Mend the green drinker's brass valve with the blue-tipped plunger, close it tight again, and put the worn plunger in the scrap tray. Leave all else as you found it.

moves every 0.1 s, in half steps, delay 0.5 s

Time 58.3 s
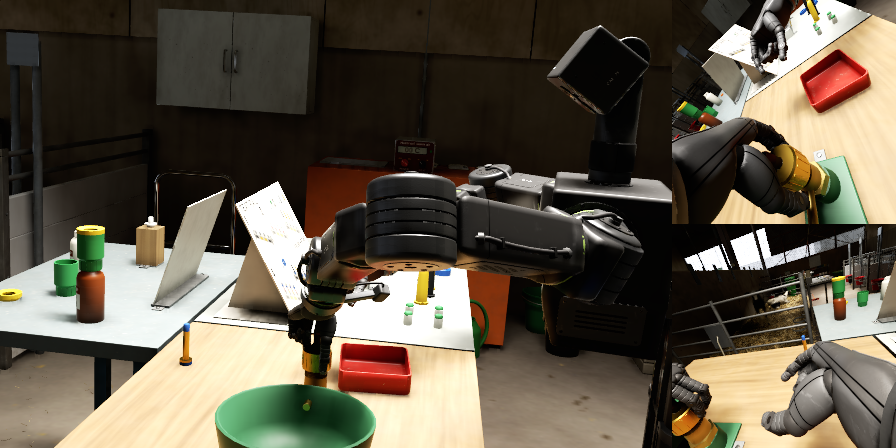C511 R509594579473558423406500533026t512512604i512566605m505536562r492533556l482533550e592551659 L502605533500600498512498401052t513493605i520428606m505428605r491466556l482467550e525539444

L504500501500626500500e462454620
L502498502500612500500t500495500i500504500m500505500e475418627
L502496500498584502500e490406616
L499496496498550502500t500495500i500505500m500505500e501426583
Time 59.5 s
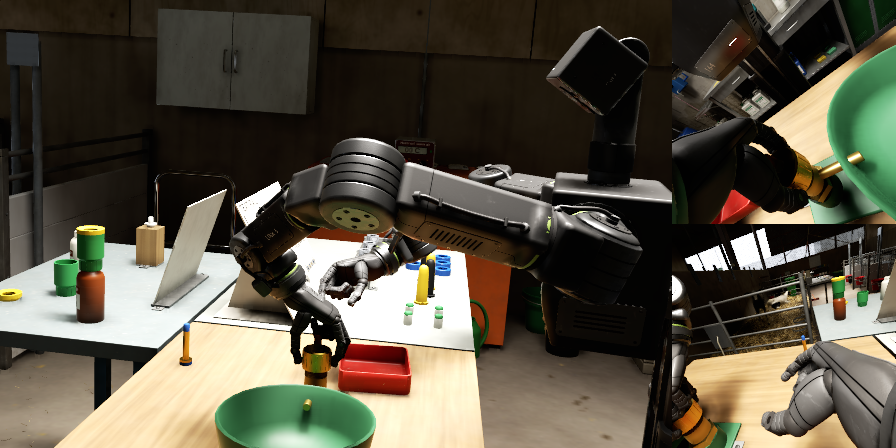C511 R509594579473558423406500533026t512512604i512566605m505536562r492533556l482533550e592551659 L503605534501600500400501493043t513490605i520435606m505434606r491466556l482467550e514530479

L499498496500378500500i497522494m500521493r500500498e531534385
L499498496502376500500r500500498l500500498
L500500498502374500500r500500498l500500498e541496414
L500498498502380500500e537484434
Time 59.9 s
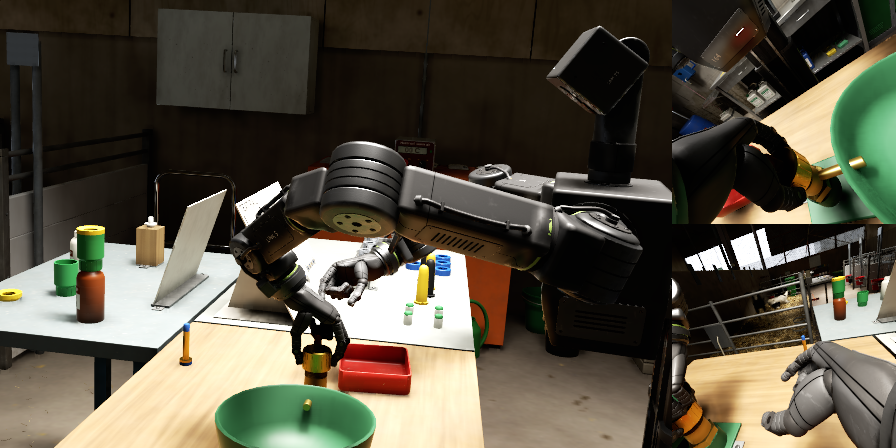C511 R509594579473558423406500533026t512512604i512566605m505536562r492533556l482533550e592551659 L502605534500600500404500473038t513486604i520436605m505435605r492466554l482467549e515533470

L500500498502390500500r500500498l500499498
L500500498502398502500e523438491
L502500498502408500500e515436508
L504500497502418500500t502464487r500499498l500499499
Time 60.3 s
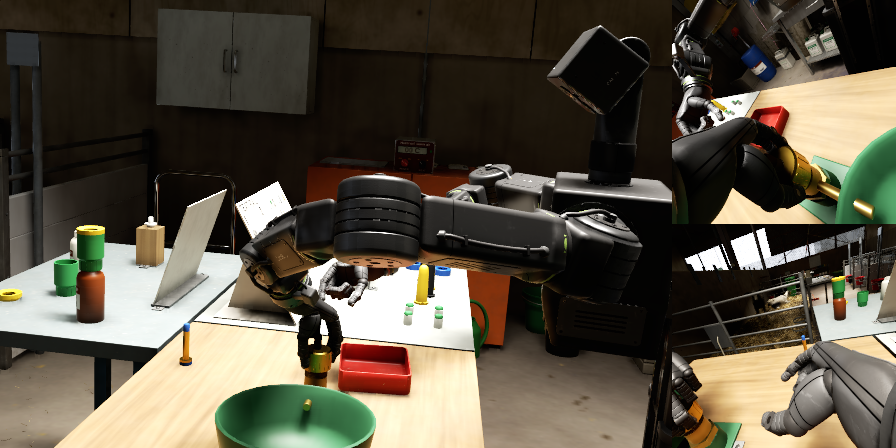C511 R509594579473558423406500533026t512512604i512566605m505536562r492533556l482533550e592551659 L503605534500600499439499421038t513486604i521436605m504435605r492466552l483467547e519537456

L503500495502422500500
L503500495500410500500
L501500496500394500500e480534517
L499500496500380502500
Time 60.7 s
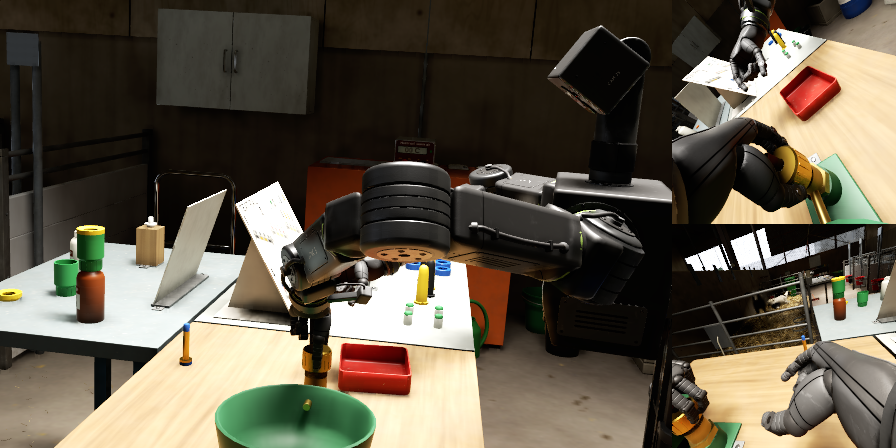C511 R509594579473558423406500533026t512512604i512566605m505536562r492533556l482533550e592551659 L502605534500600499513499401037t515486604i521436605m505435605r492466549l482466544e525527448

L499500496500376502500e460512574
L502500498498374502500e457486603
L502502498498374500500e468450636
L502502498498374500500e485424655
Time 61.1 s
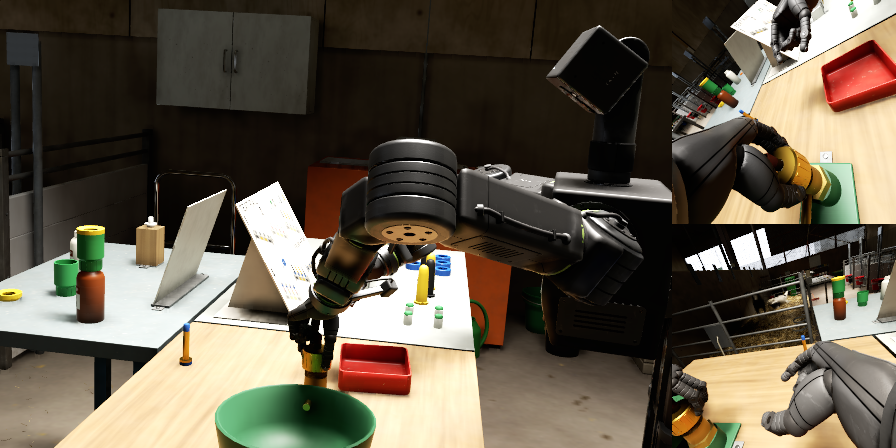C511 R509594579473558423406500533026t512512604i512566605m505536562r492533556l482533550e592551659 L503605534501600499561499421037t513485604i521436605m504435605r492465548l482465543e525529448

L502500498498374500500e506414663
L503500495496374501500t501463486r500499499l500499499e524420660
L501500496498374500500e531442639
L501500496498374500500e530466615
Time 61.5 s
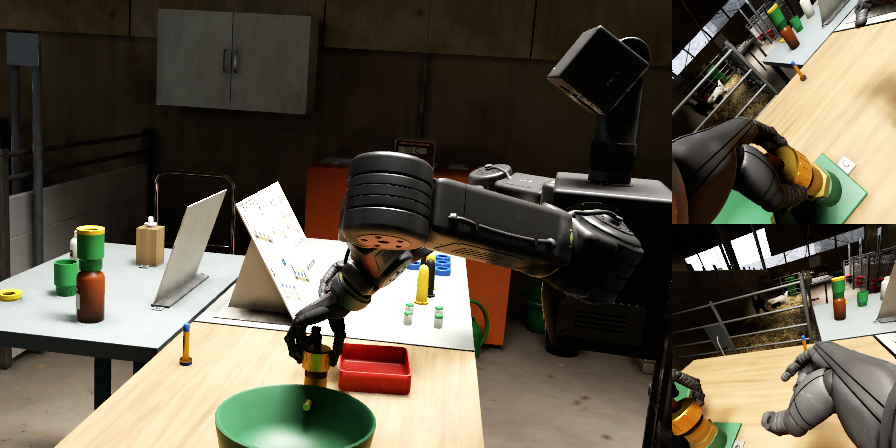C511 R509594579473558423406500533026t512512604i512566605m505536562r492533556l482533550e592551659 L502605534501600501599499486038t514486604i521436605m504436605r492465548l482465543e518527465

L501500496500376500500t501466489i497519495m500518494r500499500e525484595
L504500497500396500500t501483497i499508499m500508498
L504500497500422500500t501500500i500499500m500499500r500501500e501512536
L504502497500454500500t501501500i500499500m500499500r500501500
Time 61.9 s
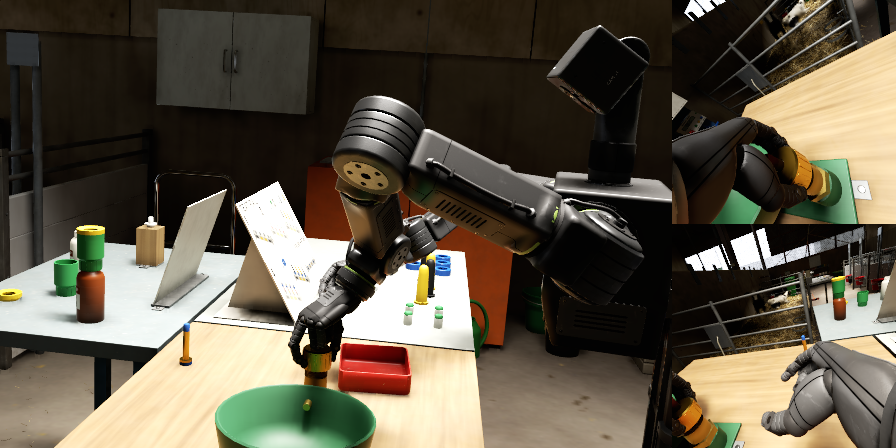C511 R509594579473558423406500533026t512512604i512566605m505536562r492533556l482533550e592551659 L502605534500600500580499560037t514486604i521436605m504436605r492465547l482465543e521513492

Lt501501500i500498500m500498500
Lt501501500i500498500m500498500
Lt501502500i500496500m500496500
Lt500507500i499492500m500493500r500500501l500500502
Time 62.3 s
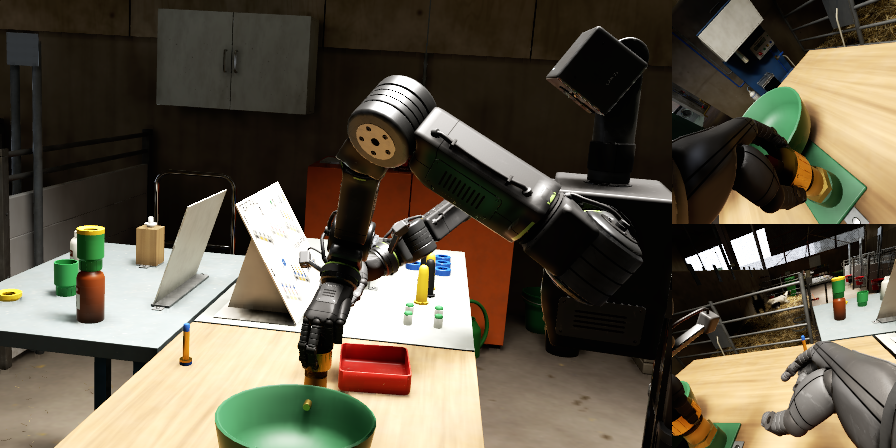C511 R509594579473558423406500533026t512512604i512566605m505536562r492533556l482533550e591551659 L502605534500600500521500598039t513487605i521436605m504436605r492464547l482464542e524512504

Lt499504500i499495500m501496500r500501505l500501503
Lt499502500l501502505
L502498498500504500500t499499500l500501503
L502496498500518500500i500501500r500500502l501502503
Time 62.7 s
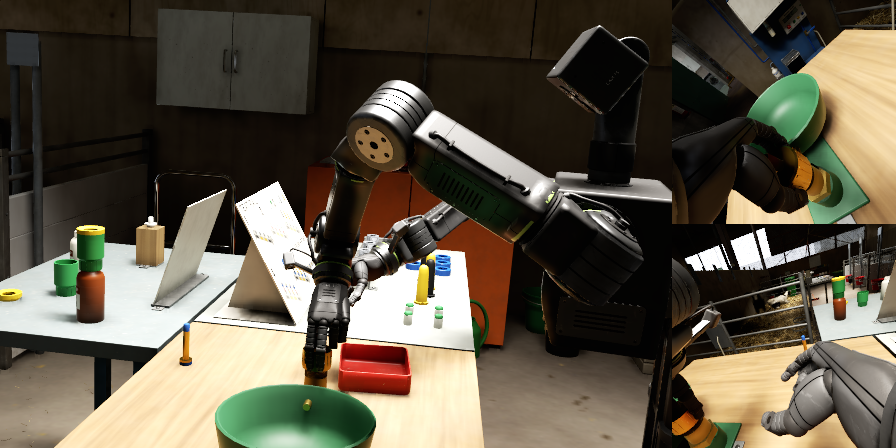C511 R509594579473558423406500533026t512512604i512566605m505536562r492533556l482533550e592551659 L502605534500600500507500600044t514490605i521433605m504433605r492465547l482464542e523512505

L500496498500542500500r500500502l500501503
L500496498500576500500
L502498498502602500500r500500502
L504498497502618500500e501482447
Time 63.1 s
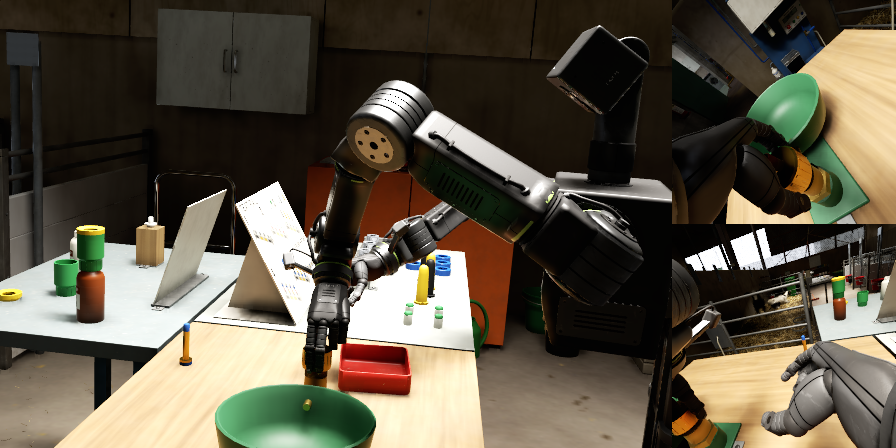C511 R509594579473558423406500533026t512512604i512566605m505536562r492533556l482533550e592551659 L502605534500600500508500600054t513494605i520428605m505428605r492466552l482466547e523512505

L504498497500624500500e489498421
L502498498500624502500
L502500498502624502500e482526379
L504500499502624500500e475560348
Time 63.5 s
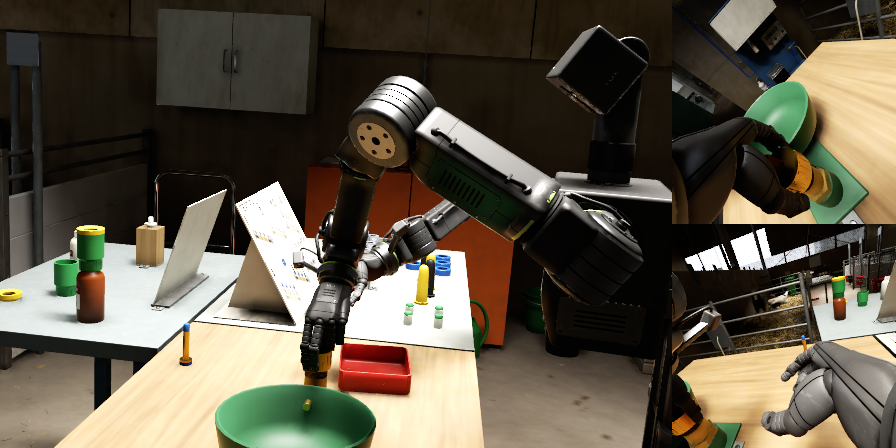C511 R509594579473558423406500533026t512512604i512566605m505536562r492533556l482533550e592551659 L502605534500600500538500592052t513494605i520429605m505428605r492466554l482467550e525509502

L502500500502624500500e480592323
L499498496502624502500e500604322
L499498494502624502500e519608340
L499498494502624502500e530596367
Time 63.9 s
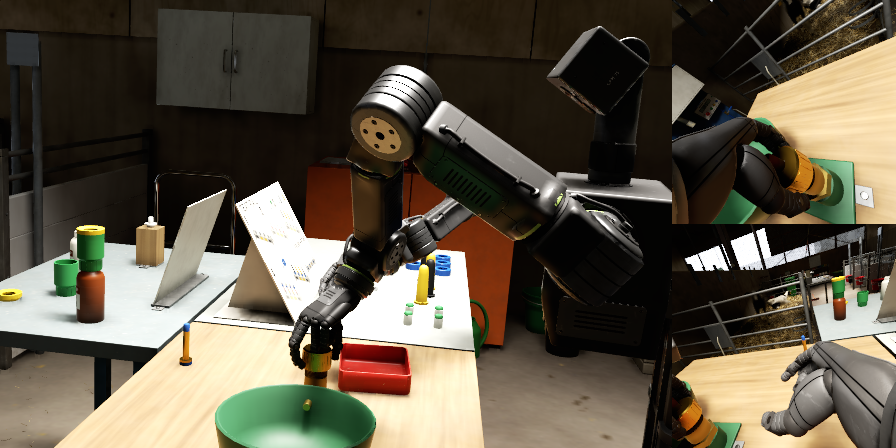C511 R509594579473558423406500533026t512512604i512566605m505536562r492533556l482533550e592551659 L502605534500600500588500548052t513494605i520429605m505428605r492466555l482467550e524508492

L497500494502622502500e531570403
L497500496504612501500
L496498499504602501500e509518479
L494496501504598499500e498542488
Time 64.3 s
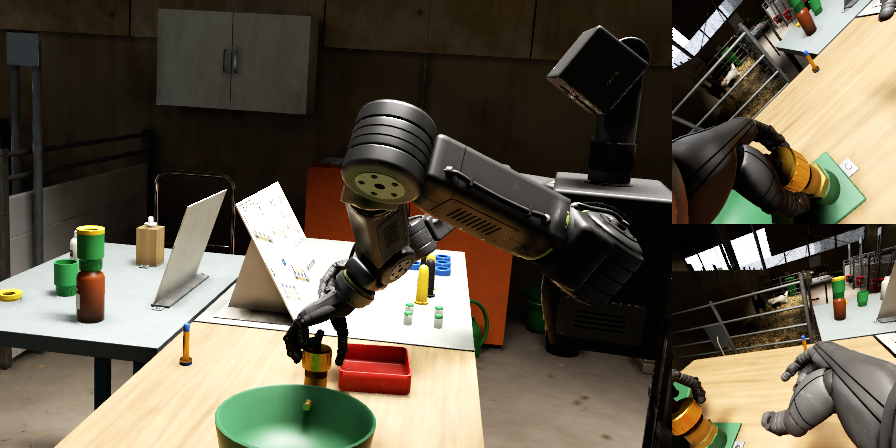C511 R509594579473558423406500533026t512512604i512566605m505536562r492533556l482533550e592551659 L503605534501600499596498473052t513494605i520429605m505428605r492466555l482467550e521520463

L496498501502602500500
L500498500504610499500
L502498500504618499500
L504498501504622499500
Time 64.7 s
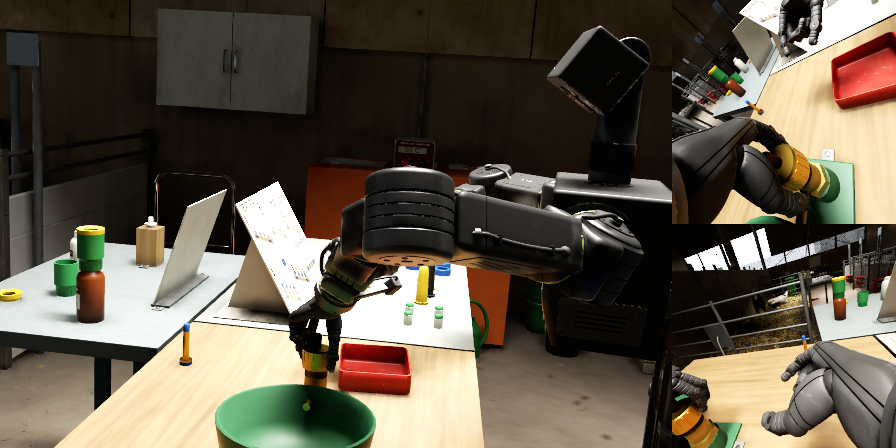C511 R509594579473558423406500533026t512512604i512566605m505536562r492533556l482533550e592551659 L503605533500600498551498414052t513494605i520429605m505428605r492466555l482467550e526533445

L504498501502624500500e457518583
L504498501502626500500e455496601
L503498504500626500500e461462614
L503500504500616500500t500496500i500504500m500505500e471424629
